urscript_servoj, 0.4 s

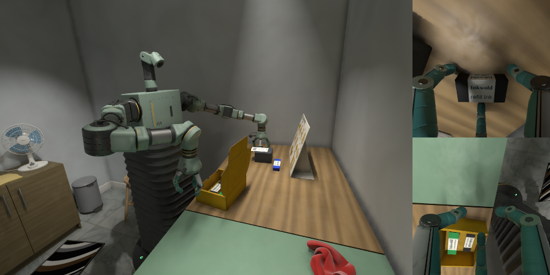R joints 84 41 -95 110 121 -102 -70, 436 -177 149, -10 2 -99, -98 15 11, 61, tips 0 -39 147, 33 19 146, -33 19 147. L joints 32 67 -36 44 106 -93 -16, 356 706 18, -2 -3 -100, -98 20 1, 103, tips 0 60 147, 52 -30 147, -52 -30 147. Torso joints 407. Base. Camera 942 -658 561, -62 74 -28, 78 62 -7
servoj([1.4734, 0.7113, -1.6528, 1.9254, 2.1048, -1.7802, -1.2227]) # right
rq_move(145) # right
set_thumb([0.000, -0.039, 0.147]) # right
set_index([0.033, 0.019, 0.146]) # right
set_middle([-0.033, 0.019, 0.147]) # right
servoj([0.5664, 1.1753, -0.6245, 0.7660, 1.8516, -1.6157, -0.2799]) # left
rq_move(70) # left
set_thumb([0.000, 0.060, 0.147]) # left
set_index([0.052, -0.030, 0.147]) # left
set_middle([-0.052, -0.030, 0.147]) # left
set_torso([0.407])
set_base([0.000, 0.000, 0.0000])

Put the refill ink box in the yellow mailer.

set_thumb([0.000, -0.038, 0.147]) # right
set_index([0.034, 0.019, 0.146]) # right
servoj([0.5645, 1.1759, -0.6248, 0.7698, 1.8506, -1.6136, -0.2777]) # left
rq_move(117) # left
set_thumb([0.000, 0.045, 0.147]) # left
set_index([0.040, -0.023, 0.147]) # left
set_middle([-0.040, -0.023, 0.147]) # left
set_base([0.000, 0.000, 0.0001])
